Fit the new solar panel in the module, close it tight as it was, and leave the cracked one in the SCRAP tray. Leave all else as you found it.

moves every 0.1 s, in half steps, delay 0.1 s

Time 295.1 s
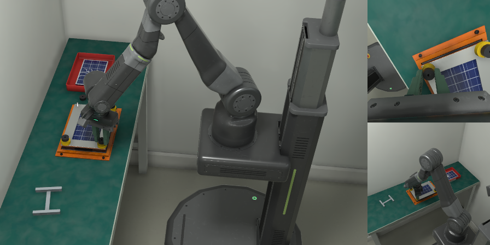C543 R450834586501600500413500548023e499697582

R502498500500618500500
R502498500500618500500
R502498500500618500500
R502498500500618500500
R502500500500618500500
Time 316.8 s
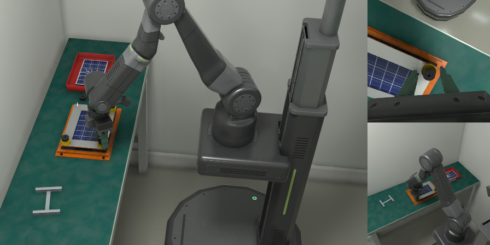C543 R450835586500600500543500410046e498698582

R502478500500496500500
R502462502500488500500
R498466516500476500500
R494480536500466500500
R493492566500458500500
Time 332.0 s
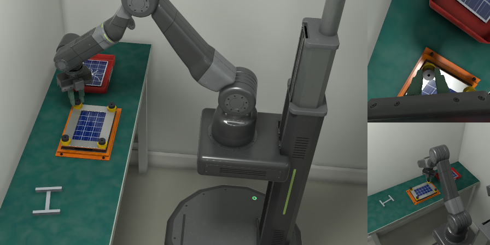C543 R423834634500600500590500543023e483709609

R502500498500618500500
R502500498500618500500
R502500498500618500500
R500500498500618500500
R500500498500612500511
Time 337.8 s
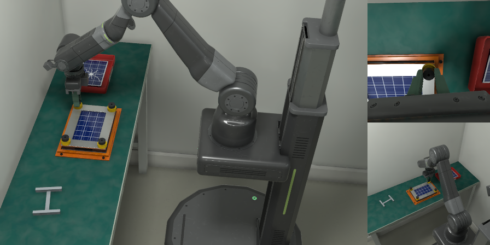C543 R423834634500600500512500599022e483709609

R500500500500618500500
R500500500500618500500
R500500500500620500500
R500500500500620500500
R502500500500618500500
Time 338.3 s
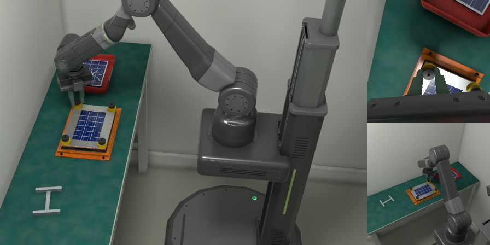C543 R423835634500600500595500532022e483709609

R502500500500618500500
R502500500500618500500
R502500500500618500500
R502500500500618500500
R502500500500612500511
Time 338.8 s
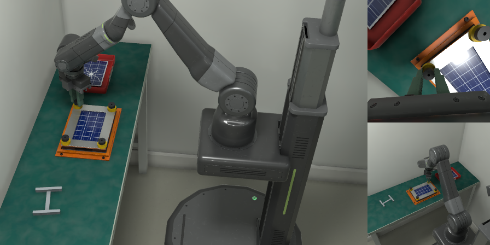C543 R423835634500600500570500429022e483709609

R502500500500580500500
R502500500500544500500
R502500500500520500500
hold
hold
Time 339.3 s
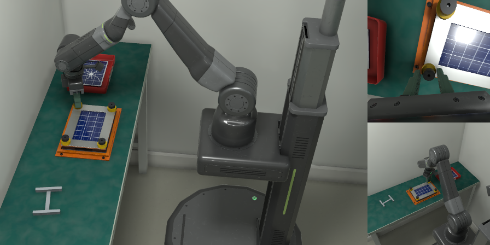C543 R423835634500600500524500403033e483709609

R500498498
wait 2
R502498500
hold
R502498500500492502500
R502498500500450502500
R502498500500406500500
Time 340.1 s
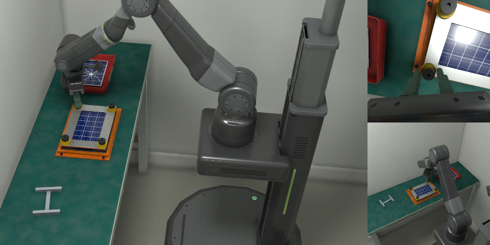C543 R423835634500600500527500404033e483709609

R502500500500386500500
R502500500500382500500
R502498498500380500500
R502498498500382500500
R502498500500382500500
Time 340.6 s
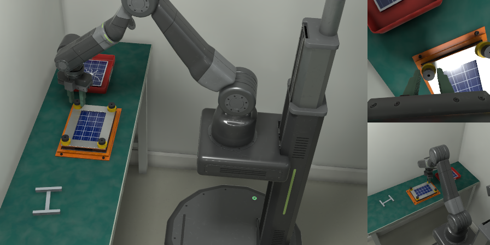C543 R423835634500600499596500473033e483709609

R502498500500382500500
R500498500500382500500
R500498500500382500500
R502500500500382500500
R502500500500380500500
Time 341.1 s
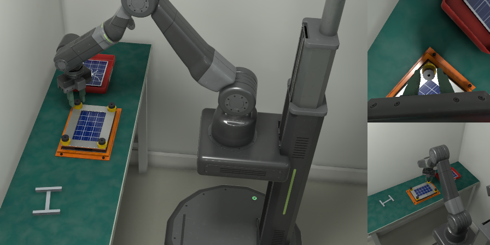C543 R423835634500600499567500575033e483710609

R502498500500380500500
R502498498500382502500
R502498498500382502500
R502498500500382500500
R502498500500382500500
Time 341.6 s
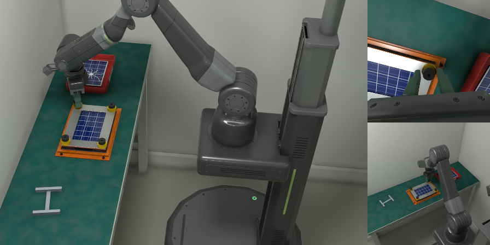C543 R423835634500600500461500592033e483709609

R502498500500382500500
R502498500502382500500
R500500500502382500500
R500500500500382500500
R502498500500382500500
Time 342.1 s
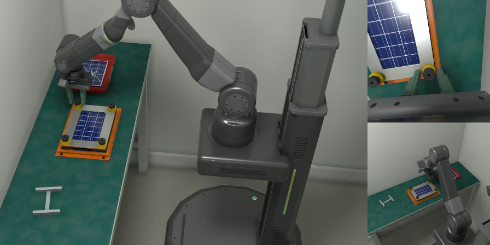C543 R423835634501600501400501505033e483710609

R502498500500382500500
R502498498500388500484
R502498500500420500500
R502498500500456502500
R502500500500482500500
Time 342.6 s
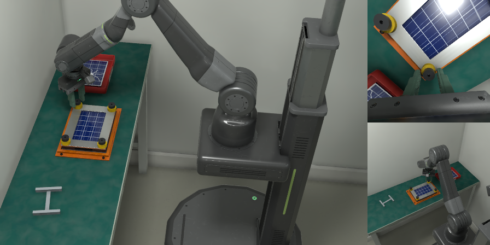C543 R423835634500600501442501419033e483709609

hold
R502498500500500500500
hold
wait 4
R502498502
hold
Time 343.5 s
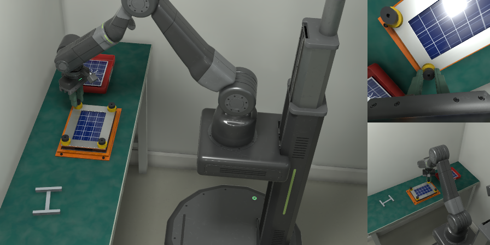C543 R423835634500600501449501414023e483709609

hold
R502498502500550500500
R502498502500600500500
R502498502500618500500
R502498500500618500500
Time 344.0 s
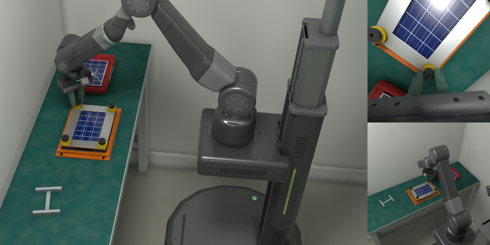C543 R423835634500600500415500447023e483709609

R502498500500620500500
R502498500500620500500
R502498502500618500500
R502498502500618500500
R502498502500618500500
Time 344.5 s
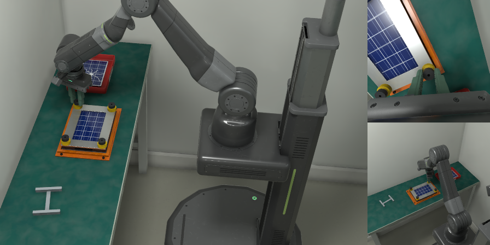C543 R423835634500600500416500554023e483709609

R502498500500618500500
R502498500500618500500
R502498500500620500500
R502498502500620500500
R502498502500618500500
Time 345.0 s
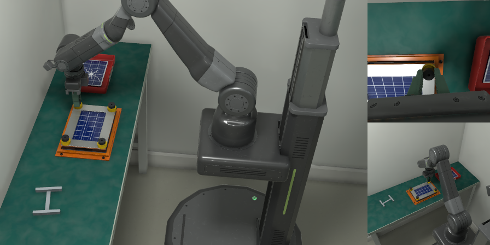C543 R423835634500600500512500599023e483710609

R502498502500618500500
R502498502500618500500
R502498502500618500500
R502498502500618500500
R502498502500618500500
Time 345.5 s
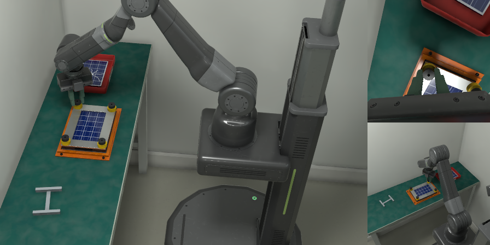C543 R423835634500600499595500532023e483709609

R502498502500618500500
R502498502500620500500
R502498502500620500500
R502498502500618500500
R502498502500612500511
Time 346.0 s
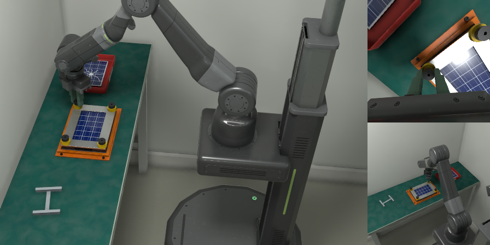C543 R423835634500600500570500428023e483709609

R502498502500580500500
R502498502500544500500
R502498500500518500500
hold
R502500498500500500500
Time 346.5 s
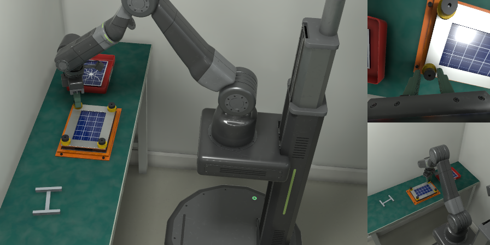C543 R423835634500600500525500403034e483709609

hold
R502498500
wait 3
R502500500500450500500
R502500500500400500500
R502498498500384500500
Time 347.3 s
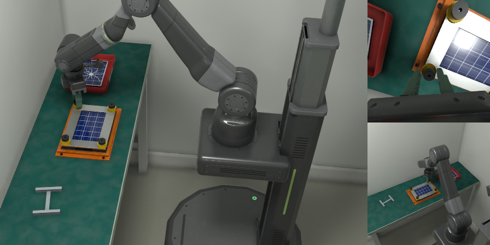C543 R423835634500600500549500413034e483709609

R502498498500382500500
R502498500500382500500
R500498500500382500500
R500498500500382500500
R502500498500382500500
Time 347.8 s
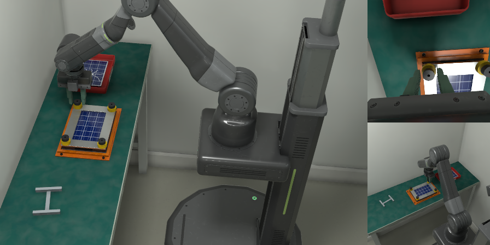C543 R423835634500600500600500506034e483709609

R502498500500382500500
R502498500500380500500
R502498500500380500500
R502498498500382500500
R502498498500382500500
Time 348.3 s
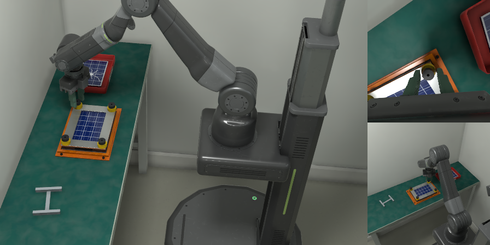C543 R423835634500600500538500593034e483710609

R502500500500382500500
R502500500500382500500
R500498500500382500500
R500498500500382500500
R502498500500382500500
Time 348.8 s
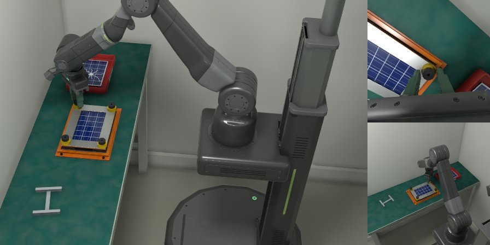C543 R423835634501600500433500574034e483710609

R502498498500382500500
R502498498500382502500
R502498500500382502500
R502498500500382500500
R502500500500382500500
